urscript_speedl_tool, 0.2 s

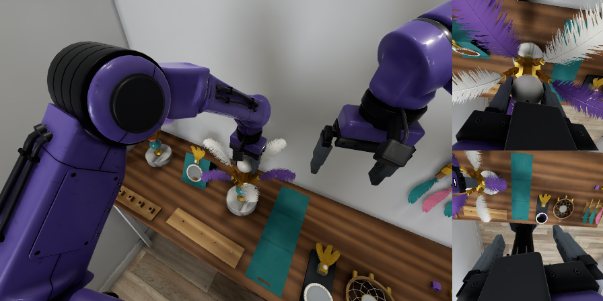R 220 293 227, 0 100 0, 97 0 -25, 94. L 63 500 409, 0 100 0, 84 0 -54, 54. Base. Camera 741, 0 73 69, 100 0 0

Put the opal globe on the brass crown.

speedl(in_tool([0.000, 0.000, 0.000, 0.00, 0.00, 0.00]), a=5) # right
rq_move(0) # right
speedl(in_tool([0.003, 0.003, 0.005, 0.01, 0.00, 2.05]), a=5) # left
rq_move(122) # left
set_base([0.000, 0.000, 0.00])
